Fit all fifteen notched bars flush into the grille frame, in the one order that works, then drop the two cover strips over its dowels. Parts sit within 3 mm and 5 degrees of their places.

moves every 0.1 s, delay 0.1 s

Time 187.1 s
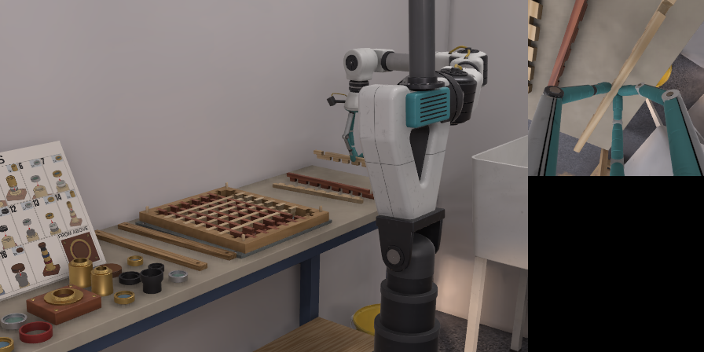C515 R566649866499600499568501574007t500486699i505506698m495506698e633574805

R470491438498521504500
R464495428498525504500
R461497421499527503500
R460498418499529502500e500498500
R459499417499529501500
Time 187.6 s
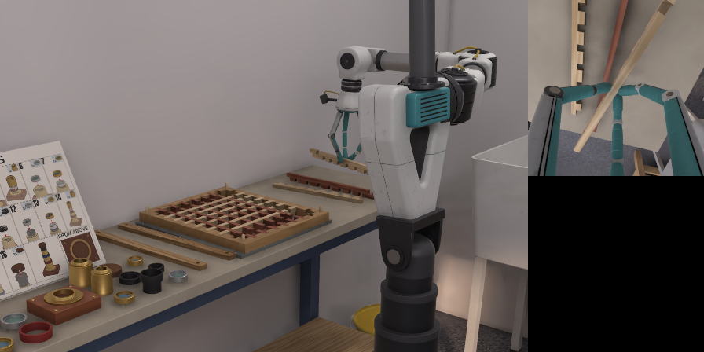C515 R551647839494600499588506547007t500486699i505506698m495506698e637574803

R459498417499529501500
R459499417499529500500
R459499417499529500500
R459499417499530500500e463493511
R459498417499530501500
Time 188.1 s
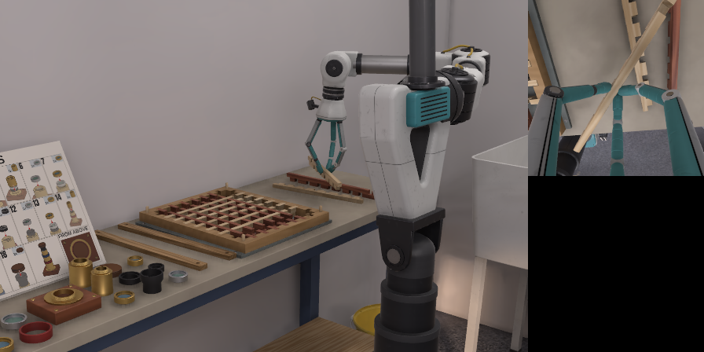C515 R535647807494600501599506511007t500486699i505506698m495506698e628572807

R459498417499530501500
R459499417499529501500
R459499418499529500500e432491508
R459499418499529500500
R459499418500529500500
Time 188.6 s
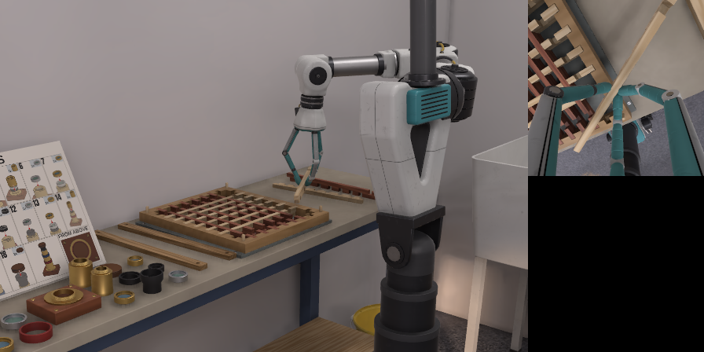C515 R521647779494600503597507476007t500486699i505506698m495506698e603569810

R460500419500529500500
R462505424500527500500
R467512431499525500500e425502483
R474517447499519501500
R482519462499514501500
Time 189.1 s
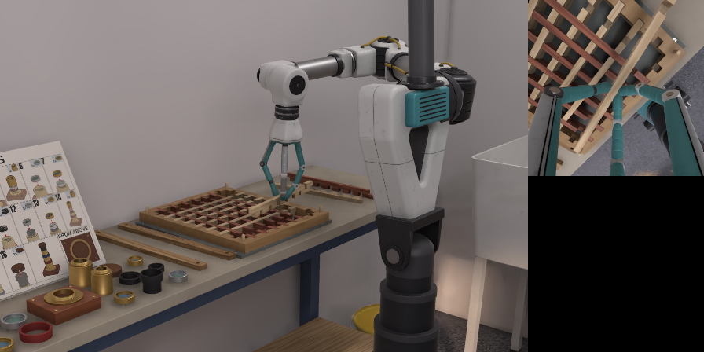C515 R506649750496600505582506443007t500486699i505506698m495506698e570567805

R490514479
R496508489
hold
hold
hold
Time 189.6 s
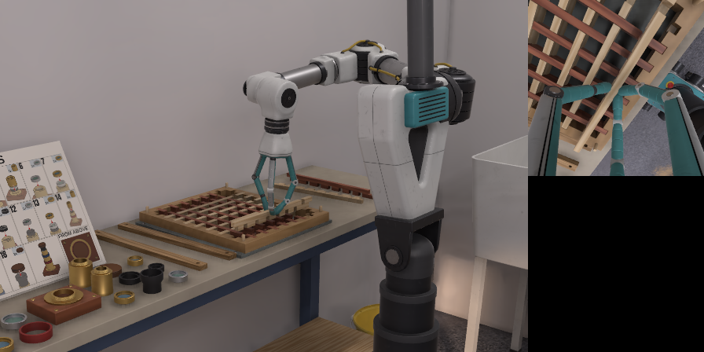C515 R502654743496600505576506436007t500486699i505506698m495506698e565569804

hold
R499503499501500498500
R499507498501500497500
R499511498
R499512498
R500511499
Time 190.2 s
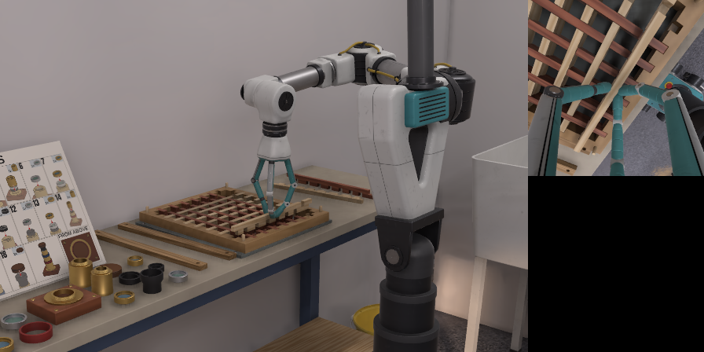C515 R502656743498600505576505436007t500486699i505506698m495506698e563571803

R500510499
R500508499
R500507499
R500505498
R500504498
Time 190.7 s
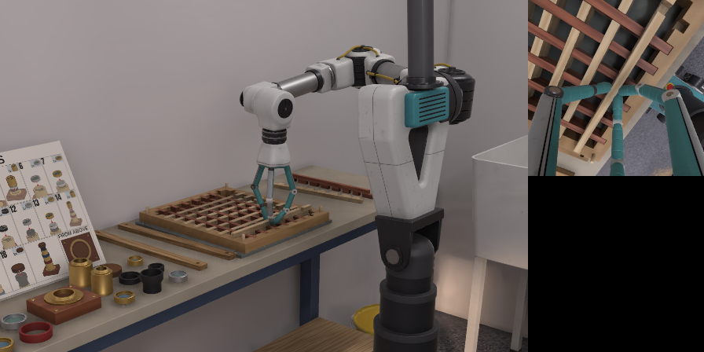C515 R502660743498600505576505436007t500486699i505506698m495506698e562573803

hold
R500501499
hold
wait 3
R500500499
hold
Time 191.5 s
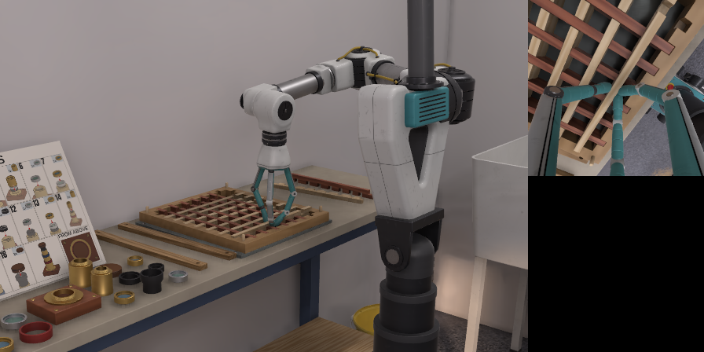C515 R502661743498600505576505436007t500486699i505506698m495506697e562573803

hold
Rt500506498i496496498m503496498
Rt500501500i500500501m500500501
Rt500499500i501500500m499500500
Rt500498500i502501500m498501500
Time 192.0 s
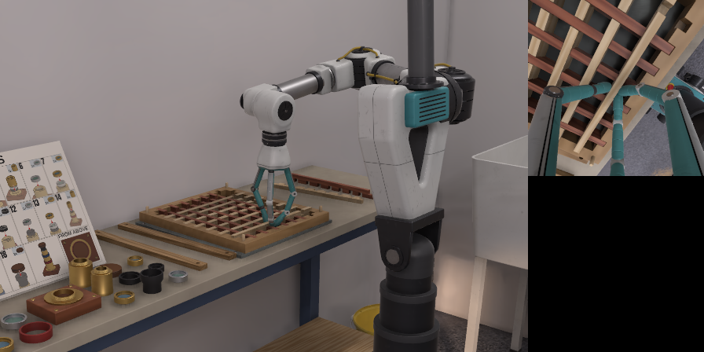C515 R502661743498600505576505436010t500485699i505507698m495507698e562573803

Rt500498500i503501500m497501500
Rt500498500i503501500m496501500
Ri504501501m496501501
Ri505501501m495501501
Rt500501500i505502501
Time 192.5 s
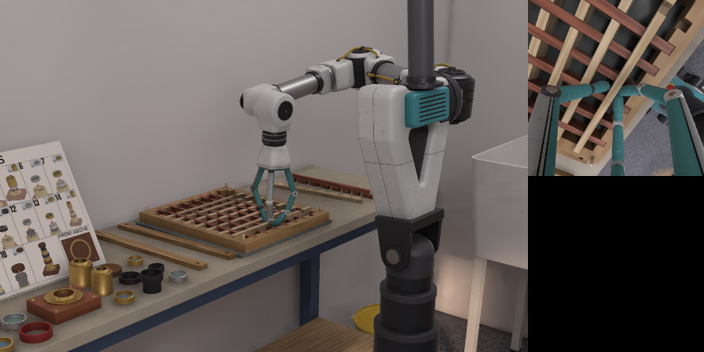C515 R502661743498600505576505436013t500482699i506508697m494508697e562573803

Ri506502501m494502502
R500498499m494502502
R500495499i506502502m493502502
R500490499i506501502
R500484499499500499500m494501502
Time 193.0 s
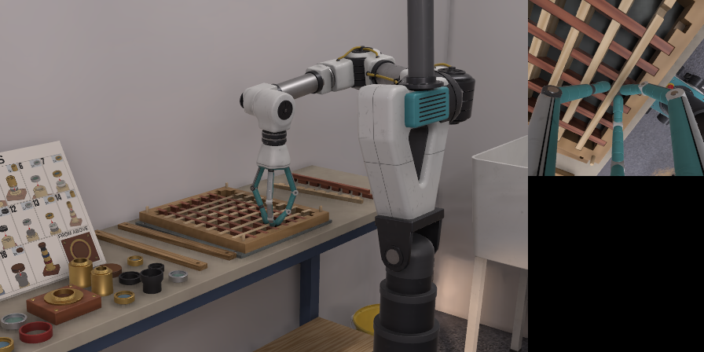C515 R502660743498600505576505436017t500483699i510509698m489509698e562573803

R502478502498501499500m497501501
R504473508497504499500t500499500i501500500m499500500
R510476521497510499500i502500500
R517483537496517500500t500499500m499499500e548493515
R525492553497524500500i502500501e563499518
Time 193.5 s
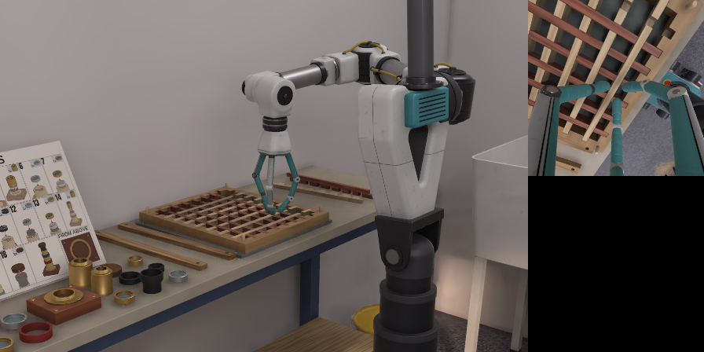C515 R504652748500600502571502430022t500483699i514509699m486509699e570570805

R532496567498529500500m499500501e574502517
R536498575499533500500m499500501e578504513
R538498579500535500500e578504508
R538499580500536500500e574504503
R538499580501536499500
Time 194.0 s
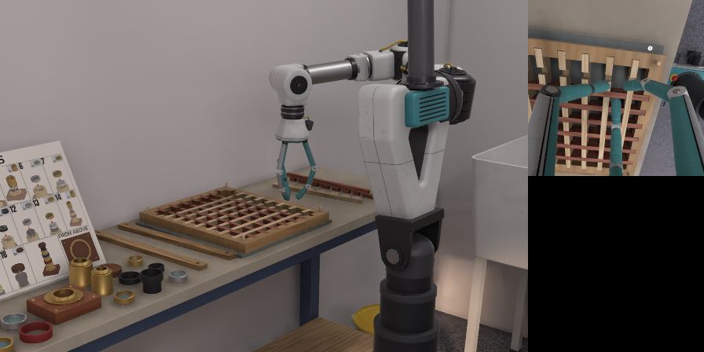C515 R517651776499600500535500406023t500482699i516510700m485509700e599570811

R538499581501536499500
R538499581501536499500
R539499581501536500500
R539498581501536500500
R539498581501536500500e537503492
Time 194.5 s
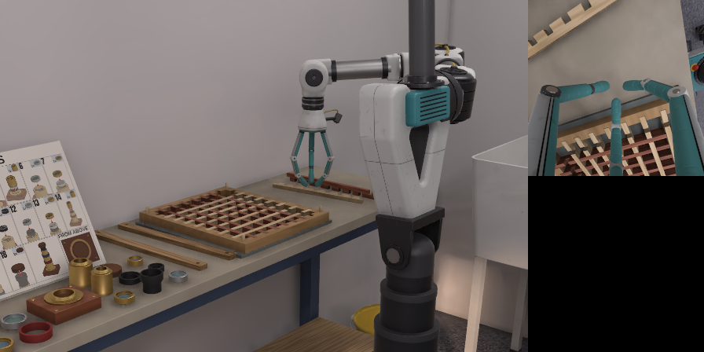C515 R532651808500600500487500401023t500482699i516510700m485509700e621573809

R539498580501536500500e528502493
R537502577501534500500e522500494
R534509571501532500500e514504496
R529516559501526500500
R521520543501520500500
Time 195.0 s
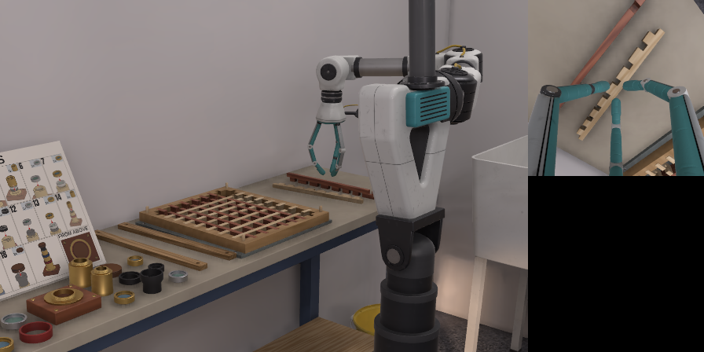C515 R547654840500600499443499418023t500482699i516510700m485509700e629573806

R514518527501513500500
R507511513
hold
hold
R500499499
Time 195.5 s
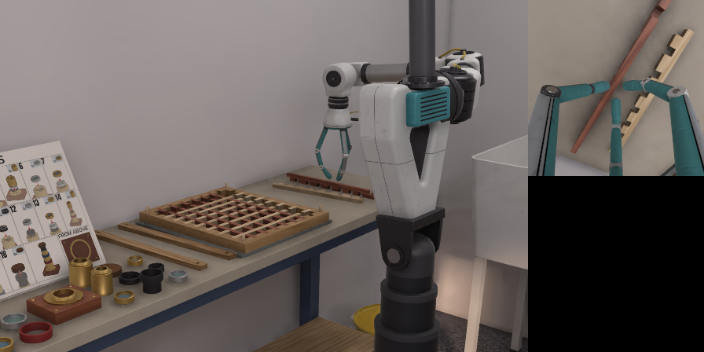C515 R549659845500600500436500423023t500482699i516510700m485509700e630575806

hold
hold
hold
hold
R499497498
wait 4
R500504498
R499509498
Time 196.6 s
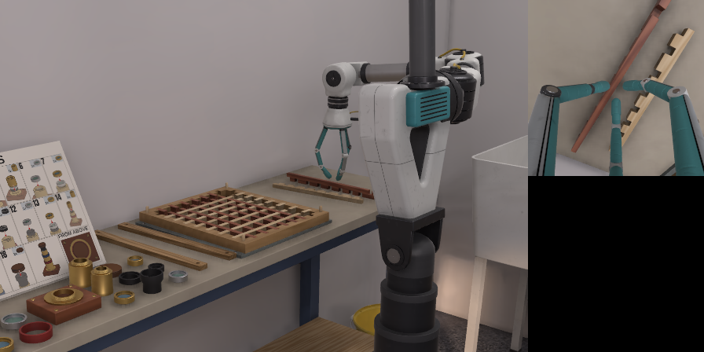C515 R549659845500600500436500423023t500482699i516510700m485509700e629575806

R499513498
R499513498
R500511498
R500509498
hold
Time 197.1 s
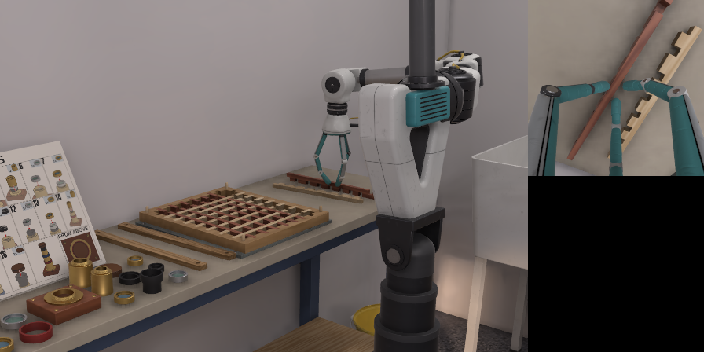C515 R549664845500600500436500423023t500482699i516510700m485509700e629576807

R500503499
hold
hold
hold
Rt500505500i496497500m505497500
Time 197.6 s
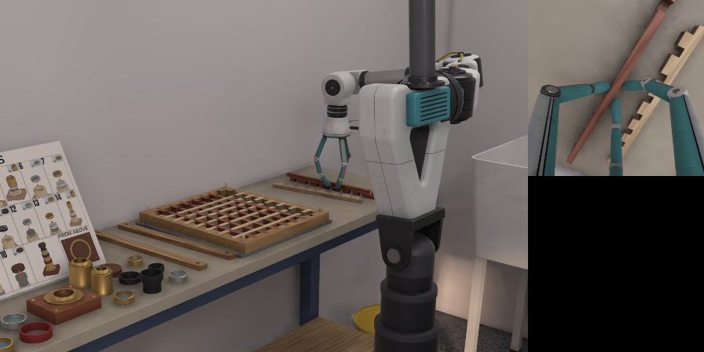C515 R549665845500600500436500423023t500482699i516510700m485509700e629577807

R500498498
Rt500505500i496497500m505497500
Rt500499500i495497500m500499500
hold
Rt500500499i495496499
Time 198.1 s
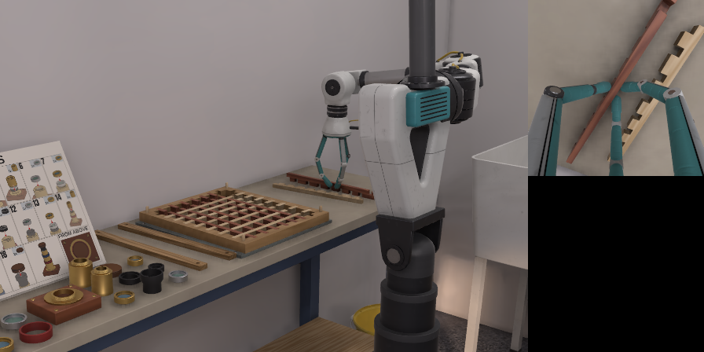C515 R549665845500600500436500423015t500483700i510506700m488507700e629577807

Rt500504499i498498499m503498499
Rt500509498i494495497m509495497
Rt500513496i489492495m514492495
Rt500513496i488491494m512491495
R500497498t500513495i491490495m506492496
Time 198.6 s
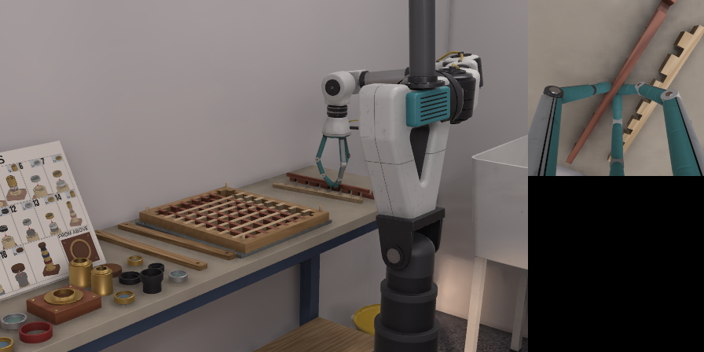C515 R549665845500600500436500423007t500486700i505506699m495506698e629577807

R500494498t500512496m505491497
R500489498i493490496
R500482499
R500476499
R500470499i494489496m505490497
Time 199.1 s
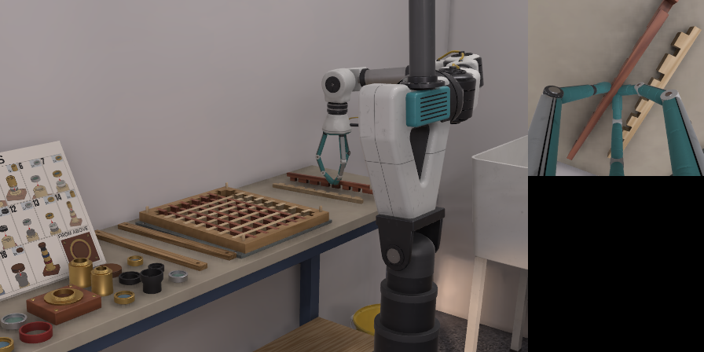C515 R549661845500600500436500423007t500485699i505505698m494505698e629576806

R500469498
R500471498
R500478498m503490497
hold
R500493499i495489497
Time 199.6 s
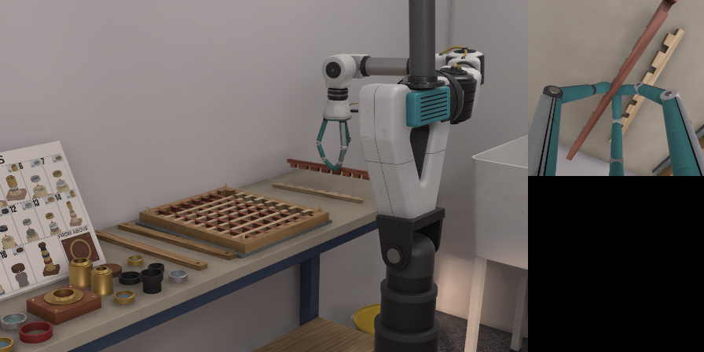C515 R549651845500600500436500423007t500485700i505505698m494504698e630574806

R500496499
hold
Ri497489497m502491498
hold
R499495497500498500500
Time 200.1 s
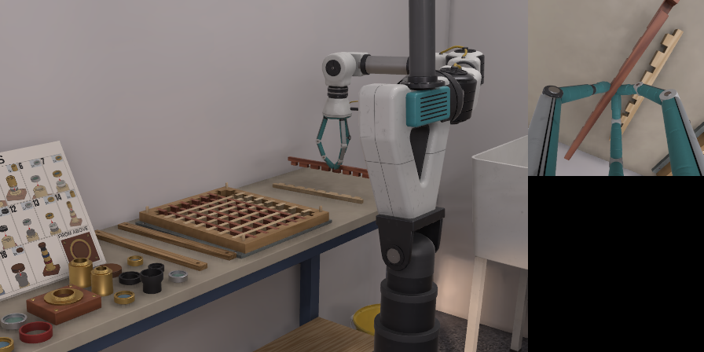C515 R549651845500600500436500423007t500484700i505504698m494504698e630574806

R497490495501494500500
R492486490502487500500
R487486484503478500500e496493501
R481489478504469500500
R477494474504461501500
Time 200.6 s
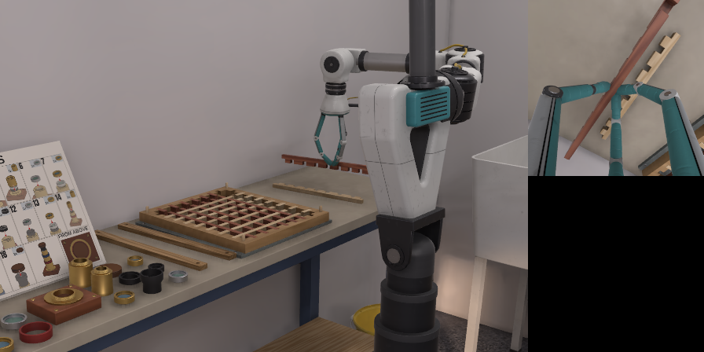C515 R545647841499600503457502410007t500484700i505504698m494504698e629572806

R474496472503455501500
R472498470501452501500
R471498470500451500500
R471498470500451500500
R471498470500451500500t500514495
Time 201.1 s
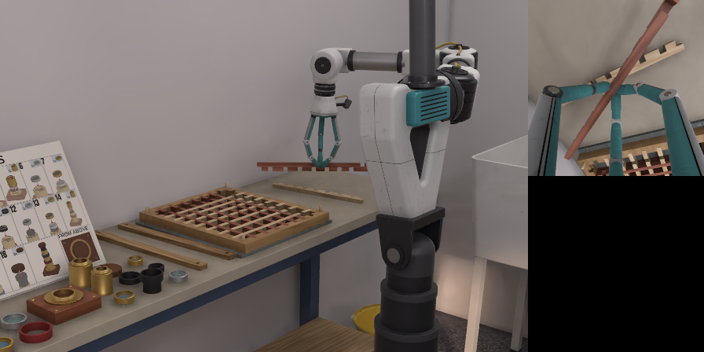C515 R535646831497600503513504401007t500484700i505504698m494504698e624572808

R471499470500452501500e482497504
R471499470500452501500e480497504
R471499470500452501500
R471498470500451500500
R471498470500451500500
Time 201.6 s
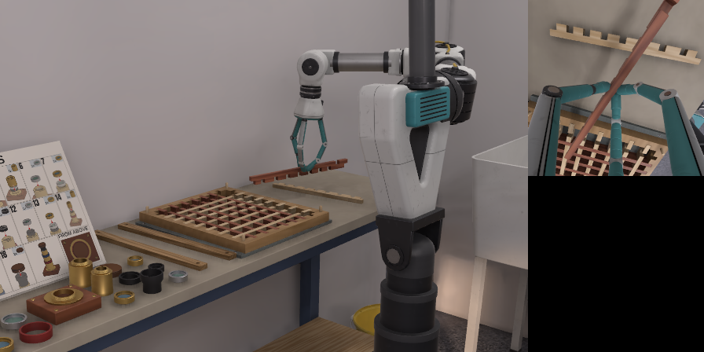C515 R522647819495600500575504434007t500484699i505504698m494504698e615571809

R471498470500451500500
R470498470500451500500
R471499470500451500500
R471499470500451500500
R471499470500451501500e468498500
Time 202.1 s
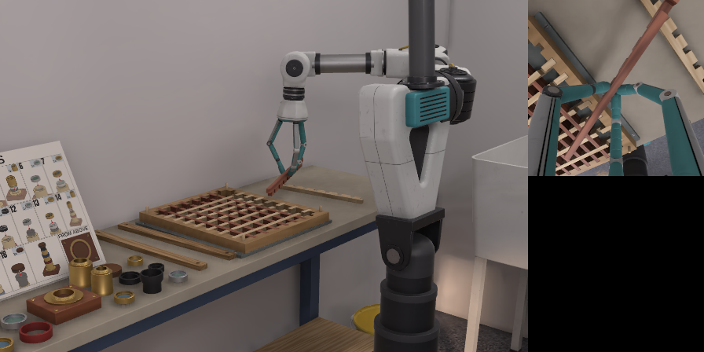C515 R512647808496600497599503487007t500484699i505504698m494504698e603571811

R470498469500451501500e469500500
R470498469500452501500e467500499
R470499469500452500500e465502498
R472502472500454500500e467503497
R474508473500457500500e468505496
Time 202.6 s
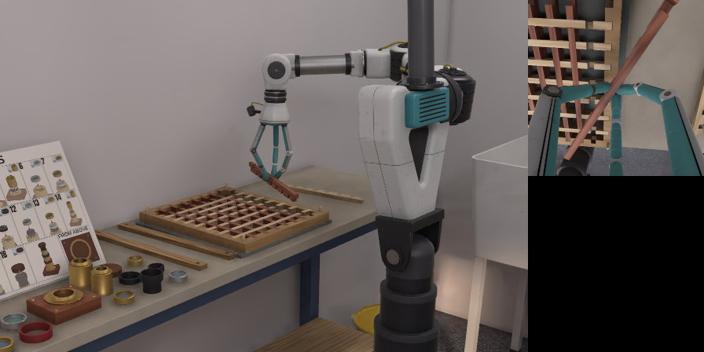C515 R499647796499600495583504555007t500484699i505504698m494504698e590571810

R479515477500464500500
R484520483500473500500
R490518489500482500500
hold
R498504496500496501500
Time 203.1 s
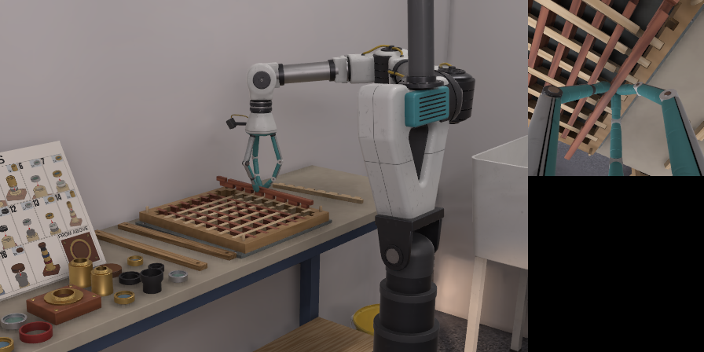C515 R494653791501600495563504578007t500484699i505504698m494504698e581574809

R500500498
hold
hold
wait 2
R500502499500500499500
R500506500499500499500
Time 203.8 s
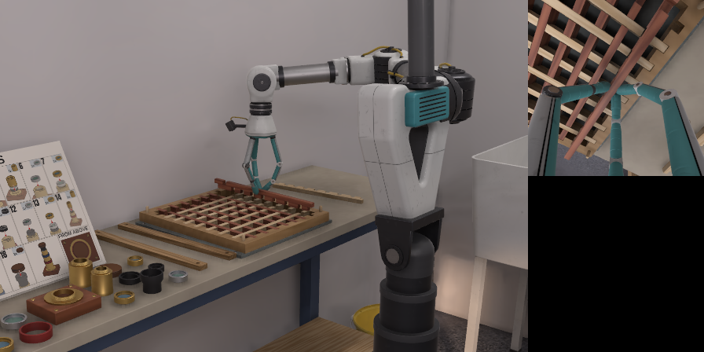C515 R494654791500600495562504578007t500484699i505504698m494504698e582574809

R500510500
R500512500
R500511499
R500510499
R500508499
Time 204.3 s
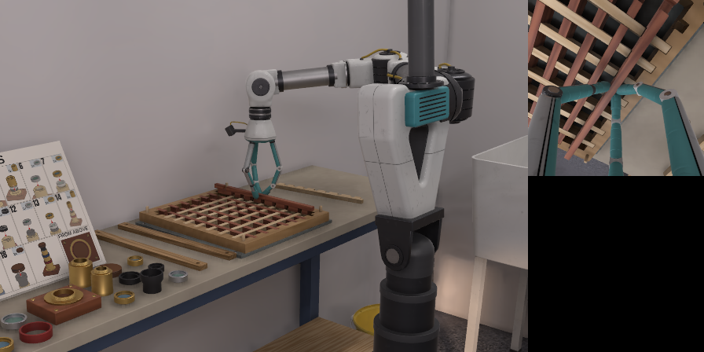C515 R494658791501600494562505578007t500484699i505504698m494504698e581576809

R500507499
R500505498
R500504498
hold
hold
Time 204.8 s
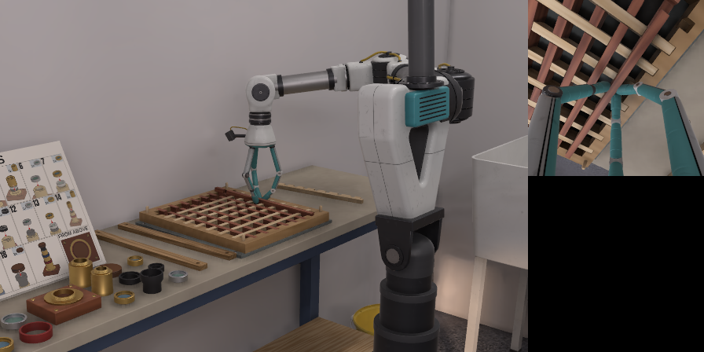C515 R494661791501600494562505578007t500484699i505504698m494504698e581577809

hold
Rt500511496i498493498m501493498
Rt500504499i499497500m500498500
Rt500499500i501500500m499500500
Rt500499500i502501500m499501500
Rt500498500m498501500
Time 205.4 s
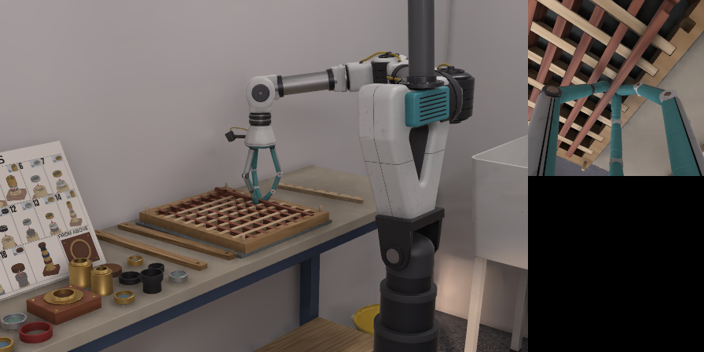C515 R494661791501600494562505578009t500482700i505505698m493505698e581577809

Rt500498500i503501500m497501500
Rt500497500i505502501m495502501
Rt500498500i506502501m495502501
Rt500501500i506502501m495502501
Rt500503500i507502501m494502501
hold
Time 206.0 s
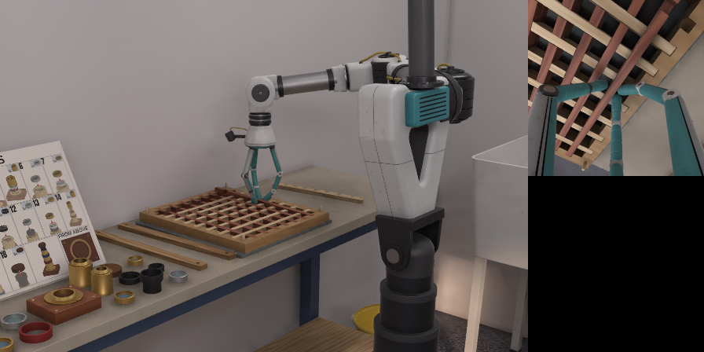C515 R494661791501600494562505578014t500481700i507506697m491506698e581577809

R501497499i507502502m494502501
R501494499
R501487499502500500500m494501502
R501480499503500500500t500499500i508503502m493502502
R505474503504500500500t500493500i513506501m490506501
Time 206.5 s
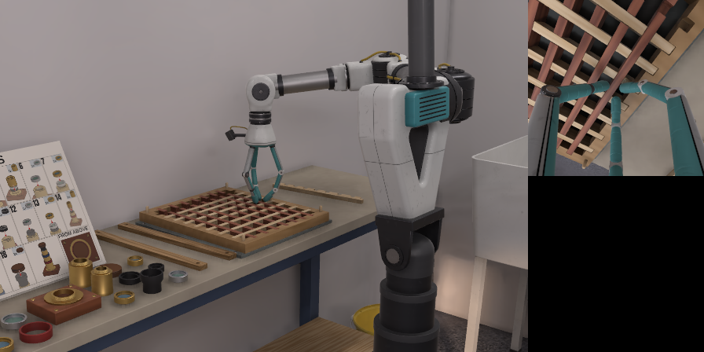C515 R494658791501600495562504578022t500482700i514508699m484508699e581576809

R511472510504499500500t500491500i510506500m491506500
R524477525504498500500i506504500m495504500
R535483539503497501500i501501500
R548490554502497500500e553494505
R557495564501496500500
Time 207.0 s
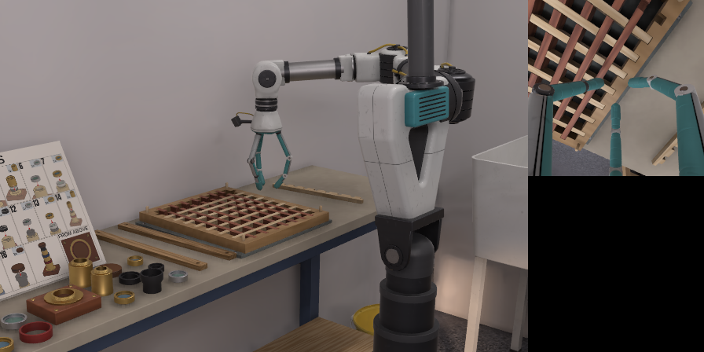C515 R501650800500600499561501579042t500473700i524514700m476513700e592572810

R562497570501496500500
R564500572501496500500
R560507568501496500500
R554516560
R541523546500497499500
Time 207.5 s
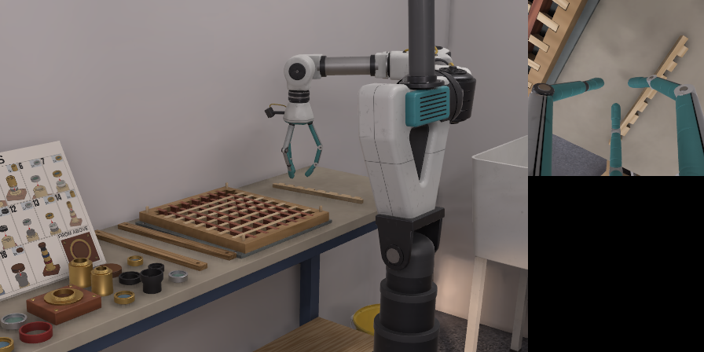C515 R527652829500600500556500583042t500473700i524514700m476513700e614574810

R529524532
R517518517
R508509507501499500500
hold
R501500499
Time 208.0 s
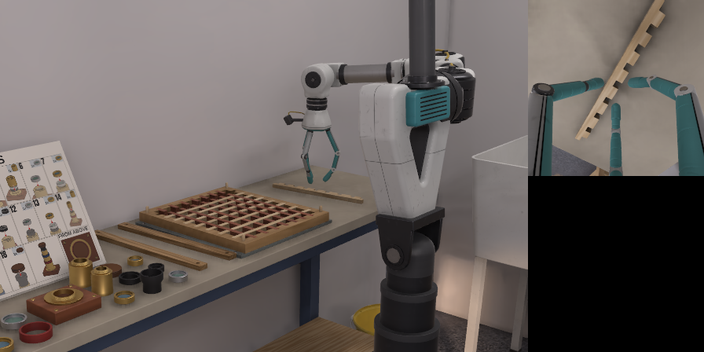C515 R534658838500600500555500584042t500473700i524514700m476513700e618576809

hold
hold
hold
R500503499
R501509500
R501513500
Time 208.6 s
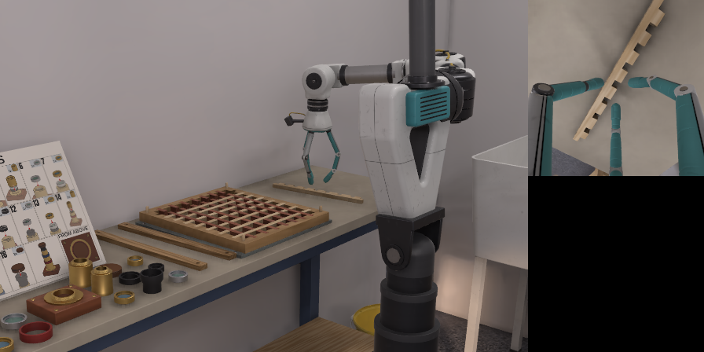C515 R534660838500600500554500584042t500473700i524514700m476513700e618577809

R501514499
R500512499
R500512498
R500510499
R500508499
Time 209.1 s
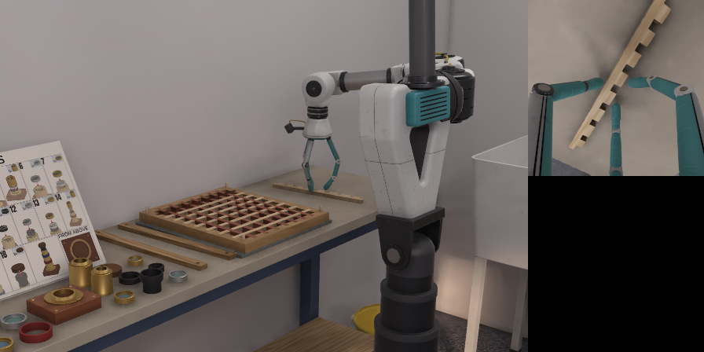C515 R535666838500600500554500584042t500473700i524514700m476513700e618578809

R500505499
R500503498
hold
hold
hold
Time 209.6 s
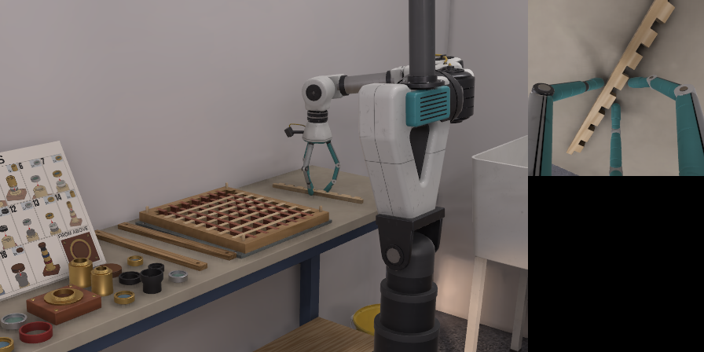C515 R535667838500600500554500584042t500473700i524514700m476513700e618579809

Rt500506500i496497500m505498500
hold
Rt500506500i495498500m505497500
Rt500501500i495497500m504497500
Ri495497500m500499500
Ri495496499
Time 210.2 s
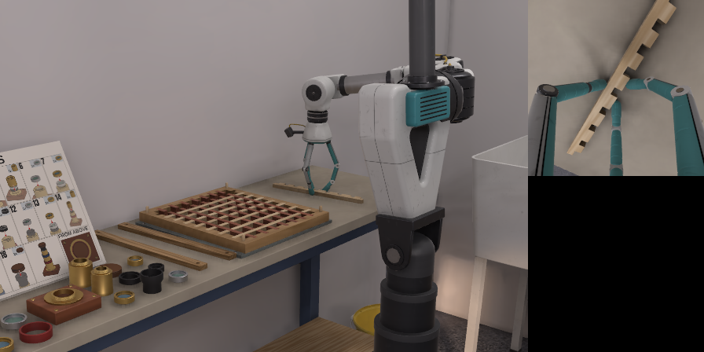C515 R535667838500600500554500584031t500477700i518511700m482511700e618579809

Ri495496499
Rt500501499i495496499
Rt500505499i498497499m503498499
Rt500510497i494495497m509495497
Rt500514496i489492495m514492495
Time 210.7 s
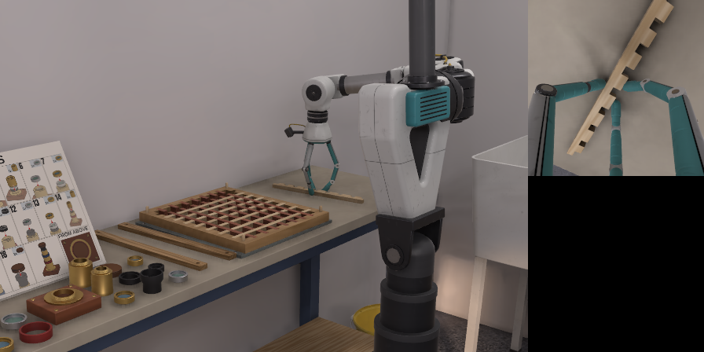C515 R535667838500600500554500584027t500477700i514510699m484511699e618579809

Rt500514496i488490495m512491496
R500497499i491489496m506491497
R500494499t500512496i495489497m502491498
R500488499
R500482498i496489497m501491498e501492500
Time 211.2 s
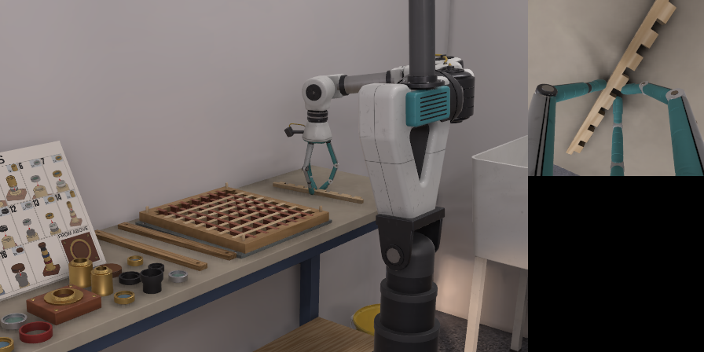C515 R535666838500600500554500584021t500477699i509509698m489509698e618579809

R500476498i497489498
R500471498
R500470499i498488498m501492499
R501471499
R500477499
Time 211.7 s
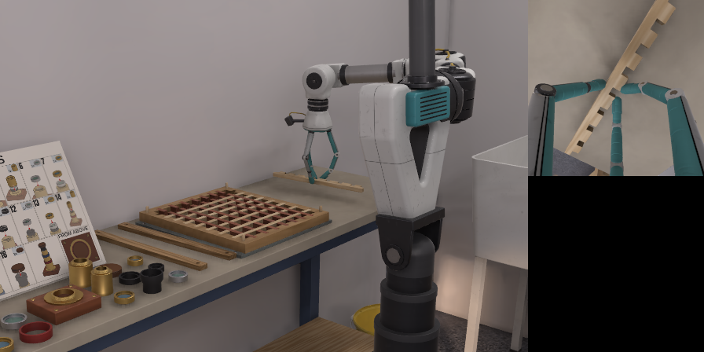C515 R535657838500600500554500584021t500476699i510508698m489508698e619575809

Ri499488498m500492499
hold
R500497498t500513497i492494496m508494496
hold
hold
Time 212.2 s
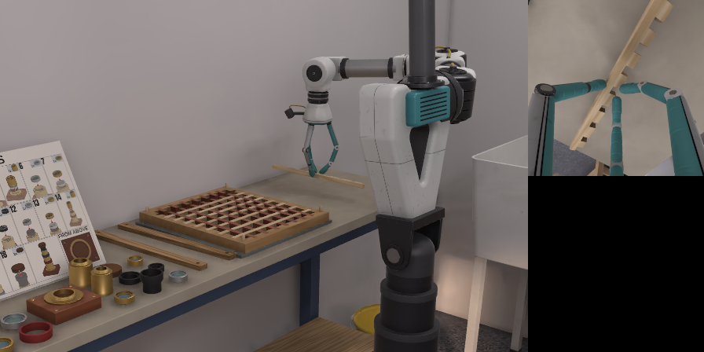C515 R535653838500600500554500584018t500478699i507509697m491509697e619574809

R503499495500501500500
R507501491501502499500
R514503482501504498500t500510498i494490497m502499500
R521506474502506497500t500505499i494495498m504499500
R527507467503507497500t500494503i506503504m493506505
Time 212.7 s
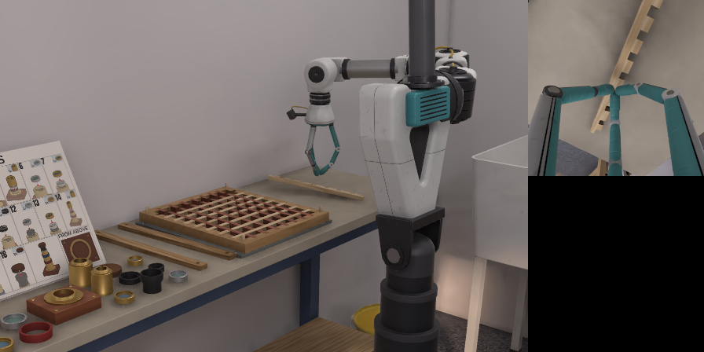C515 R539655833502600501558498581000t500491696i504502696m494501695e622574808

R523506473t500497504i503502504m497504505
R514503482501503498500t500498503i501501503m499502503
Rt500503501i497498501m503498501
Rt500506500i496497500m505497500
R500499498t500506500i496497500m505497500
